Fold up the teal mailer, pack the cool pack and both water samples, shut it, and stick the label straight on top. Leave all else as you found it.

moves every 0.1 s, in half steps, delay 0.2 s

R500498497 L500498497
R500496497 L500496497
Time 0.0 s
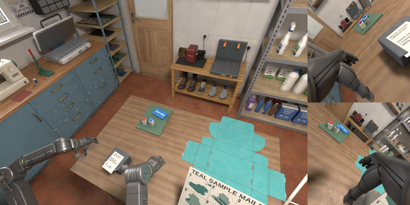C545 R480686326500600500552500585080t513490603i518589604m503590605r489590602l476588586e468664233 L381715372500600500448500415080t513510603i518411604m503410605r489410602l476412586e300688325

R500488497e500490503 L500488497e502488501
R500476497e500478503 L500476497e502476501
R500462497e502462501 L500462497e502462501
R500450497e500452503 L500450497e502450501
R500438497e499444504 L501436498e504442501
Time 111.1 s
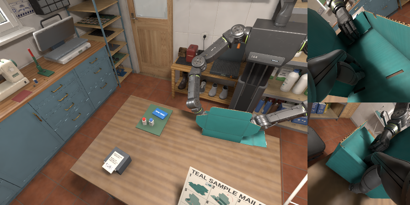C545 R569737423498600491593498463042t513515604i518569605m504570605r489584602l477573592e565659496 L613740401494600504599506485000t514464602i517453605m503457602r490462601l477457591e702659397

R492502501502500504500m500496500
R490500503t500503500i499494500m499496500
R492500504t500503499i499494499m499496499
R492498504500502503500t500504499i499494499m500496499
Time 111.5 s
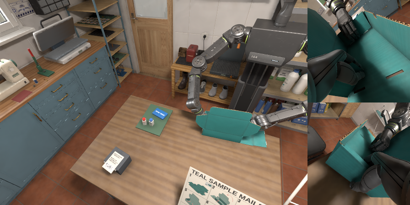C545 R568737423497600491593499464034t513519604i518566606m504566605r489584602l477572592e565659495 L613740401494600504599506485000t514464602i517453605m503457602r490462601l477457591e702659397

R492496504t500505499i500494499m500495499l500499500
R493494502t500505499i500494499r500499500
R495494504500500500500t500506499i500493499m500496500
R496492502t501506499i500493499m500496500l500499500
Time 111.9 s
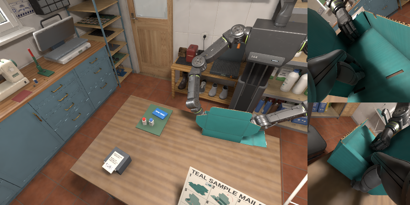C545 R567737423496600492593501463026t513523603i518562605m503563605r489584602l477571592e565659495 L613740401494600504599506485000t514464602i517453605m503457602r490462601l477457591e702659397

R499492502t501506499i500493499m500496500r500499500
R499490502t501506499i500493499m500495499l500499500
Rt500507498i500492498m500495499r500498500
Rt500508497i500492498m500495499l500499500
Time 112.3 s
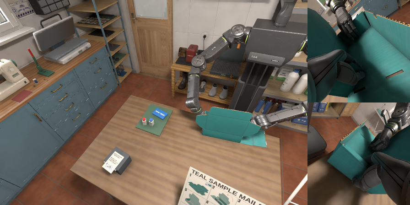C545 R566736424496600492593501463016t514529602i518557605m503559605r489583602l477570592e564658496 L613740401494600504599506485000t514464602i517453605m503457602r490462601l477457591e702659397

Rt501509497i500492498m500496499r500498500
Rt501510496i499492498m500496499r500498500l500499500 Lt503474485m501504499r500499500
Rt501511496i499492498m500496499r500498500l500499500
Rt501513495i499491498m500495499r500497500
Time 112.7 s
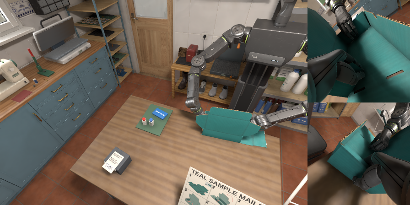C545 R566735424496600492593501463011t514531602i518554604m503556605r489581602l477569592e564658496 L613740401494600504599506485000t514464602i517453605m503457602r490462600l477457591e702659397

Rt501514495i500490498r500497500l500499500 Lr500501500
Rt502515494i500489497m501495499r500497500l500499500
Rt502517493i500489496m501494498r500497500l500498500
Rt502518492i499488496m500494498r500497500
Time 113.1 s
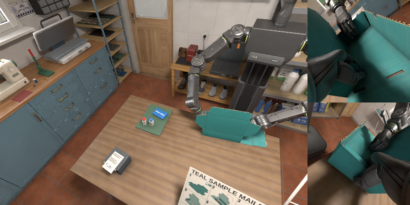C545 R566735424496600492593501463008t513532602i518553605m503554605r489578602l477568592e564658496 L613740401494600504599506485000t515464602i517453605m504457603r490461601l477457591e702659397

Rt502519491m500495498r500496500
Rt502520490i499488496m500494498r500496500l500498500 Lr500499500
R503494500500498500500t503521489r500496500
R503492500t503522489i500487495m500494498r500496500
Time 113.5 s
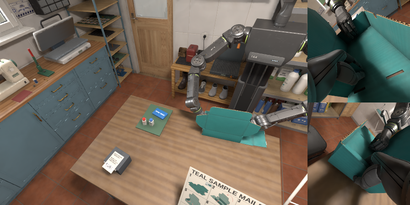C545 R566735424496600492593501463005t513534602i517551605m503552604r490573602l477566592e564658496 L613740401494600504599506485000t515464603i517453605m504457603r490462601l477457591e702659397

R503490500t503523487i500486494m500493497r500496500l500498500e495490496 Lr501501500
R502488501500498500500t503524487i500485494r500495499
R502488501500496500500t503525486m501492497r500495499
R502488501r500495500l500498500
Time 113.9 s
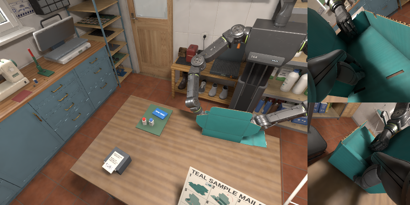C545 R566735424496600492593501464004t513534602i517550605m503552605r490568602l477564592e564658496 L613740401494600504599506485000t515464603i517453605m504457603r490461601l477457591e702659397

R502490501
Ri499483493r500496500
hold
Rm500491497r500496499l499498500
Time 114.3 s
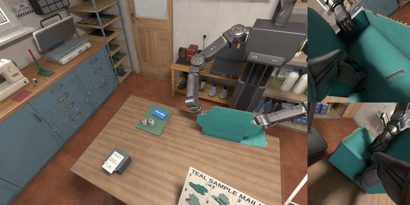C545 R566734424496600491594501465004t514535602i518551605m504552605r490563602l477562592e563656496 L613739401494600504599506485000t515464603i518453605m504458603r491462601l477457591e702659397

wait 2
Rt503524487i498484493r500498500l500498500 L502514504t502475486i499517493
R502498501 L498508506500502500500
R504498505t503523488m500492497r500498500l500498500 L497504508
R507500510499504502500 L496502509499504502500t502476487i500515493m500503498
R510500523499508502500t502522488i498485494r500498500l500498500 L496500512500510500500
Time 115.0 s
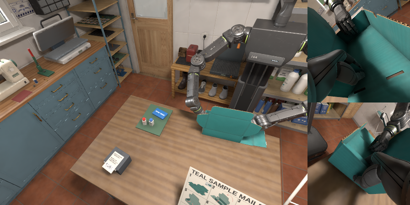C545 R566733424496600491594501465004t514535602i519551605m504552605r490558601l477559592e563656496 L613739401494600504599506485000t514465603i516454605m504458603r491462601l477457591e702659397

R513498532499512502500 L496500515500514500500
R514498541500516500500m500493497l500498500 L497500518500518500500
R516498545500518500500r500499500 L498500519500518500500
R518498546500518500500 L498500519500518500500t503477488i503516493m500503499
